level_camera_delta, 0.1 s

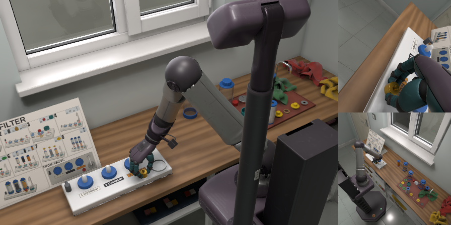R -137 1016 955, 1 100 -1, -86 0 -50, 17, tips 15 29 124, 23 61 125, 6 62 125, -10 40 63, -21 39 57. Base. Camera 1868, -2 61 79, 100 4 0

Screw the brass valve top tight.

R499499501501565500485t504533485i497486494m500483492r500500497l501500497 B500500500
